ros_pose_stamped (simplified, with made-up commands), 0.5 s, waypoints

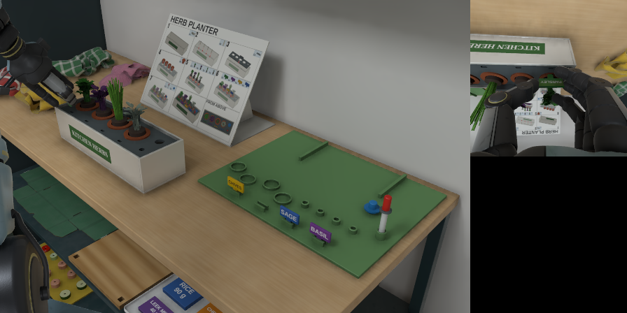R 781 416 152, 53 -20 -83, 43 90 6, 44, tips 0 -29 175, 30 19 175, 0 38 179, -30 19 175. Base. Camera -190 -374 662, 81 27 -51, 31 -95 0
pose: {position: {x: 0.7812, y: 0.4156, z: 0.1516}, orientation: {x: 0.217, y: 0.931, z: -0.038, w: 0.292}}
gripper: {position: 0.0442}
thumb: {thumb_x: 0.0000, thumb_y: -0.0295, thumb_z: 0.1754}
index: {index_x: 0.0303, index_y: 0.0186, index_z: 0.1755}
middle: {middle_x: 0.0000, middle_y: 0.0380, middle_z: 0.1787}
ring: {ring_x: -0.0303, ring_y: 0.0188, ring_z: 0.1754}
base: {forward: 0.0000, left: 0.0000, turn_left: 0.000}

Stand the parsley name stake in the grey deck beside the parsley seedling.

pose: {position: {x: 0.7817, y: 0.4150, z: 0.1444}, orientation: {x: 0.216, y: 0.930, z: -0.035, w: 0.294}}
gripper: {position: 0.0296}
thumb: {thumb_x: 0.0000, thumb_y: -0.0158, thumb_z: 0.1710}
index: {index_x: 0.0303, index_y: 0.0185, index_z: 0.1755}
middle: {middle_x: 0.0000, middle_y: 0.0159, middle_z: 0.1732}
ring: {ring_x: -0.0303, ring_y: 0.0187, ring_z: 0.1754}
base: {forward: 0.0001, left: 0.0000, turn_left: 0.000}
